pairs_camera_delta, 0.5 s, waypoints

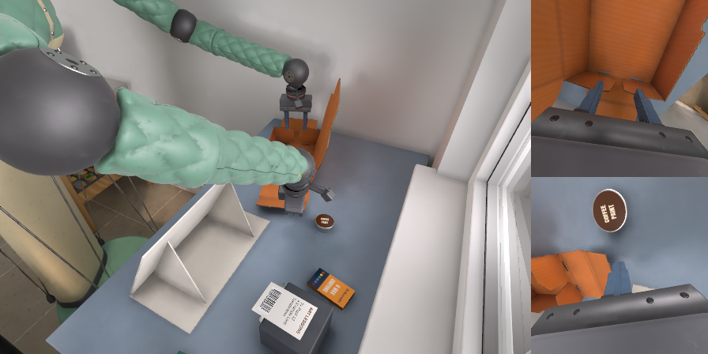R 87 96 885, 8 58 81, -18 81 -56, 0. L 115 -192 1181, 7 76 65, -98 -9 20, 55. Base. Camera 700, -4 -77 -64

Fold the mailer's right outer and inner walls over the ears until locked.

R: position x=+7 y=+14 z=+22 grip=+1 | L: position x=-1 y=+10 z=+9 rotation rx=-0.4 ry=-0.4 rz=+0.5 grip=-12 | base forward=+0 left=+0 turn_left=+0.0
